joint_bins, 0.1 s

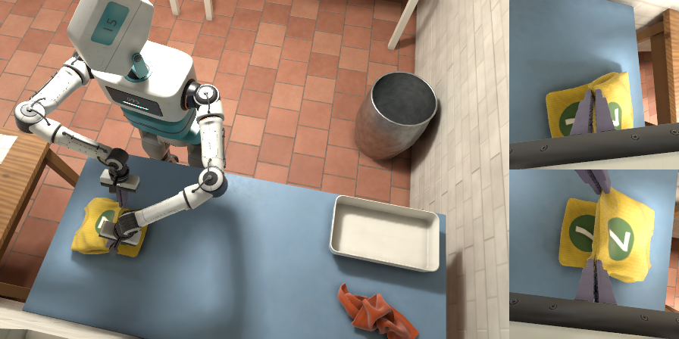R joints 104 5 -111 103 80 -74 90, 446 18 134, 35 -5 -94, 15 -98 11, 3. L joints 87 30 -97 78 -82 51 57, 604 49 132, 25 -46 -85, 13 -86 50, 6. Torso joints 387. Base. Camera 718 653 1536, -38 -13 -91, -34 94 1

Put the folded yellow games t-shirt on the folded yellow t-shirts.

125 123 127 123 126 128 129 0 124 131 130 126 132 127 120 14 128 128 128 128
